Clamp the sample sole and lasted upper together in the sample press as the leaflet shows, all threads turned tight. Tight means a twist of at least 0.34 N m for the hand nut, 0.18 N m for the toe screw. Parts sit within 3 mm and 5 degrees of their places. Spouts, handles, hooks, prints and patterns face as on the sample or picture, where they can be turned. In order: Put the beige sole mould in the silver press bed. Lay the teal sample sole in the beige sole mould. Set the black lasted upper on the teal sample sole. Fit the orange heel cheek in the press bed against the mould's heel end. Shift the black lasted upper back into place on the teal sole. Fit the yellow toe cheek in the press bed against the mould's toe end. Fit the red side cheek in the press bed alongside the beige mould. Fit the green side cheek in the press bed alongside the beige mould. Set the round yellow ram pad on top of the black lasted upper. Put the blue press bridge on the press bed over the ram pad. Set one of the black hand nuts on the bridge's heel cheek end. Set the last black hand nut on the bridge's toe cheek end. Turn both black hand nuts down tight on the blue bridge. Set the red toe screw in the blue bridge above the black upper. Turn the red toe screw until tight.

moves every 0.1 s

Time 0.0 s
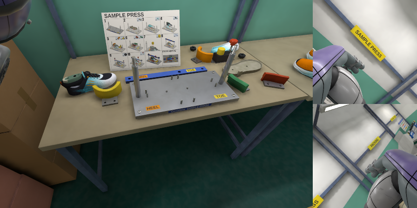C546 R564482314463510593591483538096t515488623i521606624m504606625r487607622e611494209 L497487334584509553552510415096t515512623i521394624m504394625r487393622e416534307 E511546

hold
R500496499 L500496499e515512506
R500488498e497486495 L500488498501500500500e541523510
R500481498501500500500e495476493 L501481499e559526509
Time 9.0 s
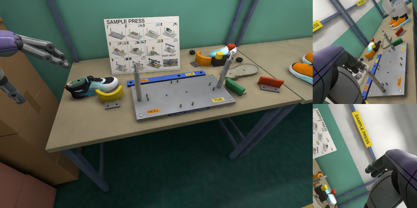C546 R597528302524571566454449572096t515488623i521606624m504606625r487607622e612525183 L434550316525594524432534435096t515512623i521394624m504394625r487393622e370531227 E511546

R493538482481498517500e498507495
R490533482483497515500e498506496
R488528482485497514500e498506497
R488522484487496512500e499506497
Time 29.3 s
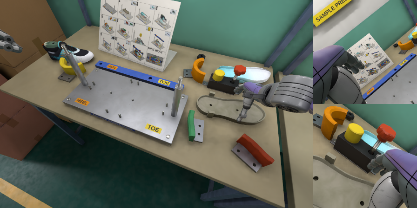C554 R573613331493600502526500597096t515479618i521615619m504616620r487616616e618541252 L419548304519594528446534423096t515512623i521394624m504394625r487393622e374529205 E500554

R500490500
hold
hold
hold
R500495500
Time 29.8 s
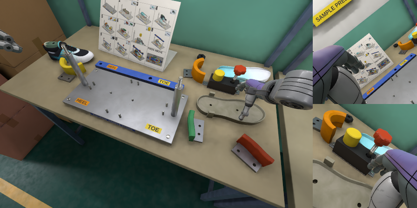C554 R573610331493600502526500597096t515479618i521615619m504616620r487616616e619540252 L419548304519594528446534423096t515512623i521394624m504394625r487393622e374529205 E500554

R500490500
hold
R500498501500499499500
R500506501
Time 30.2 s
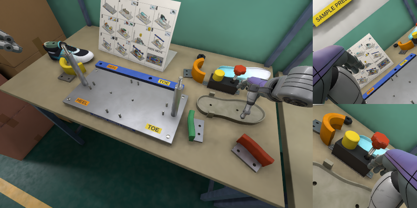C554 R573608331493600502526500597096t515479618i521615619m504616620r487616616e619540251 L419548304519594528446534423096t515512623i521394624m504394625r487393622e374529205 E500554

R500510501
R500508500
hold
hold
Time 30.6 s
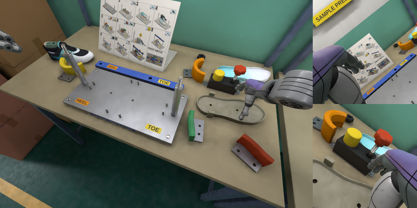C554 R573611331494600502525500597096t515479618i521615619m504616620r487616616e619540252 L419548304519594528446534423096t515512623i521394624m504394625r487393622e374529205 E500554

hold
R495501502500500501500
R491503503
R490512504
R493522503e495507511
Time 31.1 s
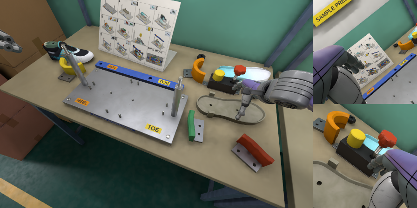C554 R571612332493600502525500597096t515479618i521615619m504616620r487616616e618542254 L419548304519594528446534423096t515512623i521394624m504394625r487393622e374529205 E500554

R496526502
R498522501
R500517500
R500512499
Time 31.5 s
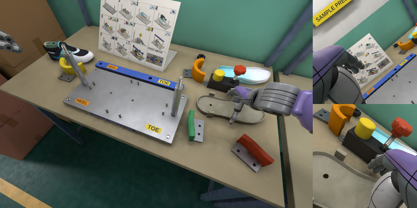C554 R570622333493600502525500597096t515479618i521615619m504616620r487616616e616545257 L419548304519594528446534423096t515512623i521394624m504394625r487393622e374529205 E500554

R500506500
hold
hold
hold
Rt500505503i500493504m500493504r500495503
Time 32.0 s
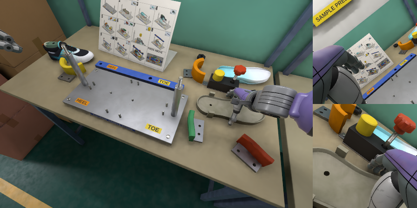C554 R570623333493600502525500597096t515479618i521615619m504616620r487616616e616546258 L419548304519594528446534423096t515512623i521394624m504394625r487393622e374529205 E500554

R500500500500499500500t500510505i500488506m500488505r500489506
Rt500510505i500486505m500487504r500489505
Rt500509504i500488503m500488502r500489503
R500501499t500508502i500492501m500489501r500489501
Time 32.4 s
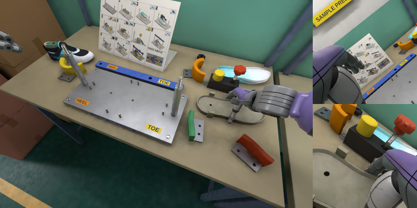C554 R570623333493600502524500597096t515488623i521600625m504604625r488604622e616546258 L419548304519594528446534423096t515512623i521394624m504394625r487393622e374529205 E500554

Rt500499499i500490500m500488500r500500501
Rt500497499i500487500m500487500r500501500
Rt499507502i500497501m500498501r500499500
Rt500522505i500497501m500500501r500499500
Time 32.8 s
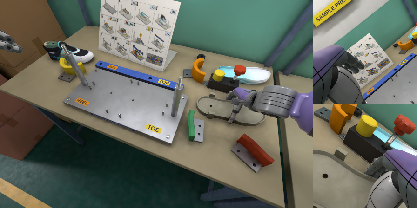C554 R570623333493600503524499597094t515485622i521592625m504596625r487603622e616546257 L419548304519594528446534423096t515512623i521394624m504394625r487393622e374529205 E500554

Rt501533505i499493501m500499501r500497501
Rt501527504i499489501m500496501r500497501
Rt501526503i499483500m500488500
R501502501i500482500
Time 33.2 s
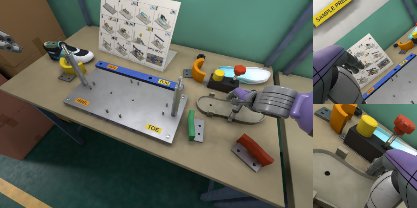C554 R570623333493600502524499597086t516495625i521594625m504598625r487602622e616546257 L419548304519594528446534423096t515512623i521394624m504394625r487393622e374529205 E500554

Rt500522503
hold
R500501500
R500497500
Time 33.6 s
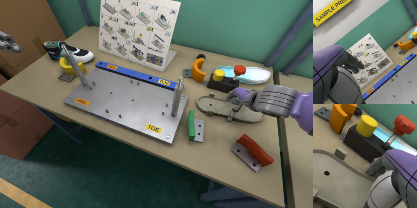C554 R570623333493600502524500597081t515498626i521592625m504596625r487600623e616546257 L419548304519594528446534423096t515512623i521394624m504394625r487393622e374529205 E500554

R500491500
R500481500
R500472501t500520501i499484500m500491500
R500471501
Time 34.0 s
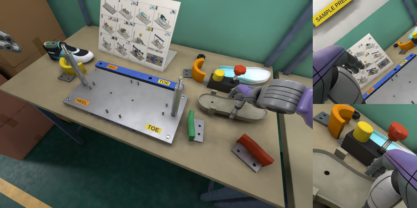C554 R570616333493600502524500597077t515500626i521590625m504594625r487599623e617543256 L419548304519594528446534423096t515512623i521394624m504394625r487393622e374529205 E500554

R500478500
R500488500
R500495500
Rt500519501i500485500m500491500
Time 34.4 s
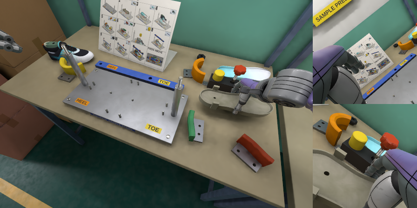C554 R570611333493600502524500597075t515501626i521589626m504593625r487599623e617541255 L419548304519594528446534423096t515512623i521394624m504394625r487393622e374529205 E500554

hold
R500498500
R500492500
R499483500
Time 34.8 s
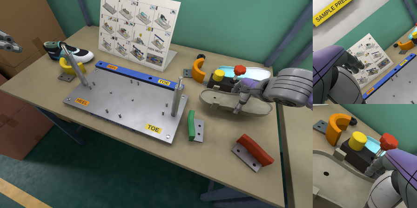C554 R570610333493600502524500597073t515501626i521588626m504591626r487599623e618541255 L419548304519594528446534423096t515512623i521394624m504394625r487393622e374529205 E500554

R497468501
R494456501
R488449501e500486504
R482447501500501500500e497487511
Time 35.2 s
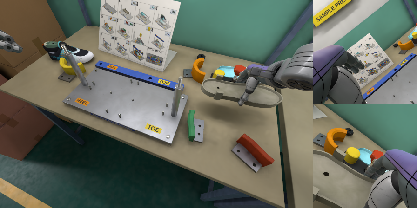C554 R567594333493600502525500597073t515501626i521587626m504591626r487599623e618537254 L419548304519594528446534423096t515512623i521394624m504394625r487393622e373529205 E500554

R476449503t502519500i499487499m500493499e493487520
R472451503
R469451504500501500500
R468452504
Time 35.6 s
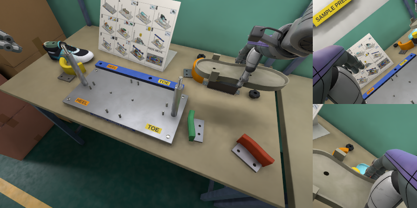C554 R557574334493600502526500597072t516501626i521587626m504590625r487599623e615532264 L419548304519594528446534423096t515512623i521394624m504394625r487393622e374529205 E500554

R466454504499501500500
R464459504499501499500
R457466505500502499500e469481540
R450475506500502500500t500521500i500486499m500493500
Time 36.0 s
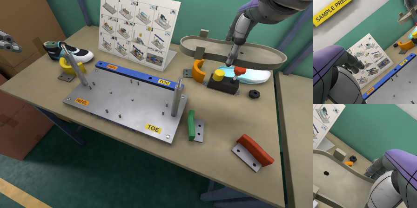C554 R542557336494600502528500596072t516501626i521587626m504590625r487599623e604526279 L419548304519594528446534423096t515512623i521394624m504394625r487393622e373529205 E500554

R446487506500502500500
R445496506500502500500
R443499506501502500500e452491534
R443499506501502500500e451483528
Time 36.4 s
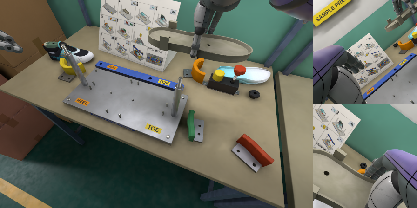C554 R519554338494600502531500595071t515502626i521586626m504590626r487599623e586522295 L419548304519594528446534423096t515512623i521394624m504394625r487393622e373529205 E500554

R444499506500502500500e450481523
R443502506500502500500e448481519
R445508506e449486515
R447517505501502500500e449497513
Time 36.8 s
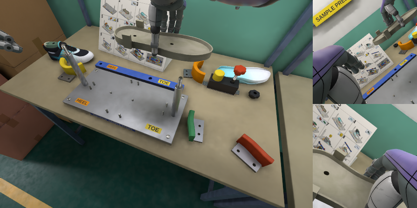C554 R496555341495600502533500594071t515502626i521586626m504590626r487599623e565515303 L419548304519594528446534423096t515512623i521394624m504394625r487393622e374529205 E500554

R454528505e453510511
R459537504500502500500e458519509
R464541504e463522506
R467546503e466525504
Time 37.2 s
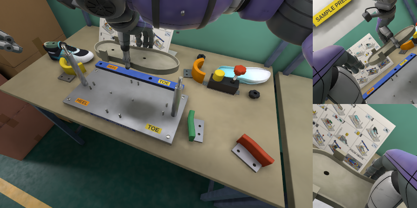C554 R479569343495600502536500593071t515502626i521586626m504590626r487599623e547521306 L419548304519594528446534423096t515512623i521394624m504394625r487393622e374529205 E500554

R470546503501501501500e470524501
R473549503e470529500
R478552502e475542498
R484553502500501500500e481550495
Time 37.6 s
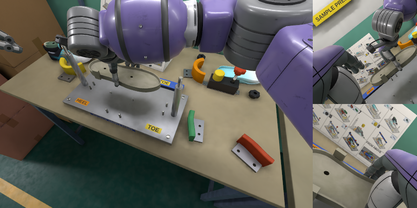C554 R467589344495600503537499593071t515502626i521586626m504590626r487599623e535533306 L419548304519594528446534423096t515512623i521394624m504394625r487393622e374529205 E500554

R489552501e487552491
R494548501e491544490
R497536500e496530492
R500523500t500519500i499486499m501493499e499520494
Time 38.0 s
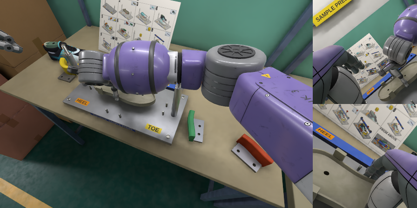C554 R464609344495600502538500593071t515502626i521586626m504590626r487599623e530551303 L419548304519594528446534423096t515512623i521394624m504394625r487393622e374529205 E500554

R500510499
hold
R501500500
hold
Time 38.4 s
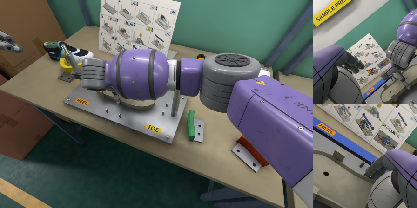C554 R464612344495600503537499593071t515501625i521586626m504589626r487599623e530554302 L419548304519594528446534423096t515512623i521394624m504394625r487393622e374529205 E500554

hold
hold
R500503500
R501507501500500499500
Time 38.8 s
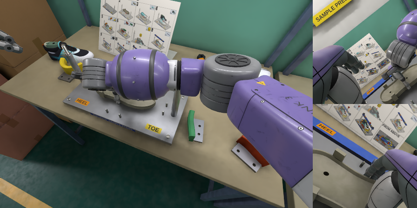C554 R464612344495600503538499593071t515501625i521586626m504589626r487599623e530554302 L419548304519594528446534423096t515512623i521394624m504394625r487393622e374529205 E500554

R501510501
R501509501501500499500e498508497
R500509500e498512495
R500508499e498512495
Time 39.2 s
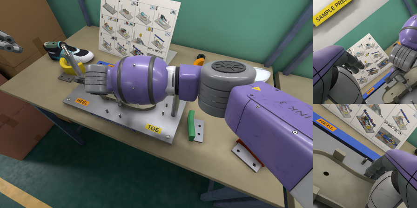C554 R465617345496600503538498593071t515501625i521586625m504589625r487599623e530558300 L419548304519594528446534423096t515512623i521394624m504394625r487393622e374529205 E500554

hold
hold
hold
hold
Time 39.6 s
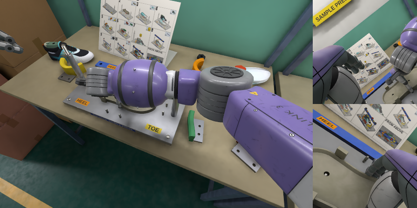C554 R465618345496600504538498593078t515497625i521588625m504592625r487599623e530559300 L419549304519594528446534423096t515512623i521394624m504394625r487393622e374529205 E500554

R500500500t501518501i500488500m500493500
Rt500507501i500495500m500497500
Rt500502500i500499500m500499500
Rt500502501i500499500m500499500r500501500
Rt500501501i499500500m500500501r500502500
Rt500501501i499500500m500501500r500503500
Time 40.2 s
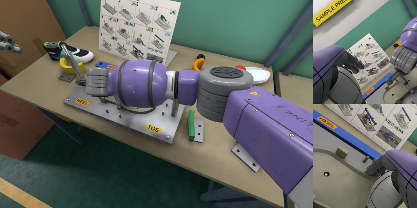C554 R465618345496600504537498593087t515492624i521592625m504596625r487601623e530559300 L419549304519594528446534423096t515512623i521394624m504394625r487393622e374529205 E500554

Rt500499500i500505500m500505500r500507498
Rt500493497i500512499m500512499r500512495
Rt500486493i500522495m500519496r500517491
Rt498485492i500517494m500514495r500511493
